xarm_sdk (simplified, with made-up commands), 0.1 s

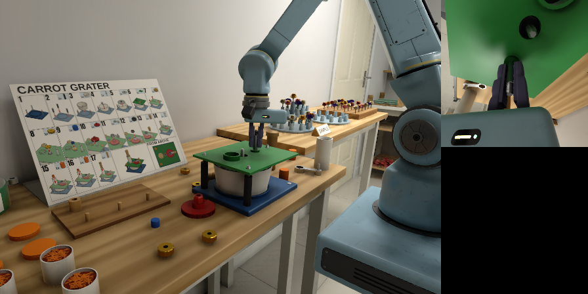R 429 72 125, -4 7 -100, 80 60 1, 9. Camera -3 691 328, 64 -72 -28, -75 -67 2
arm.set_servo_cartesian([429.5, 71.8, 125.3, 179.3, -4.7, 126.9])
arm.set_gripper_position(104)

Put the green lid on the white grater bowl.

arm.set_servo_cartesian([429.7, 71.9, 128.2, 179.7, -4.5, 126.8])
arm.set_gripper_position(6)
